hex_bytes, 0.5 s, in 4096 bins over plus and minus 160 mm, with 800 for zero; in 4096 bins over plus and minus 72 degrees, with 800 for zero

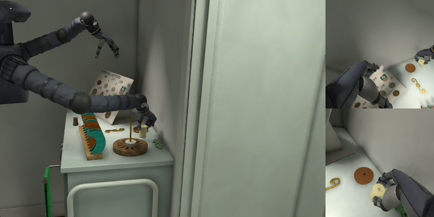R -78 585 1599, -23 95 21, 67 0 74, 34, tips 15 24 124, 24 72 125, 6 73 125, -10 40 64, -21 39 57. L -299 232 1752, 0 100 0, -88 0 -47, 96, tips 15 12 123, 21 -106 124, 4 -106 125, -13 -107 122, -28 -104 102. Base. Camera 1592, 1 28 96, 100 -5 0

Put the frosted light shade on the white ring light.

822800792800800800CDD8018157FB8087E17FA8007D97F98027FD7C78008017D7800800800800800800000800800800800800800800800800800800800800800800800800800
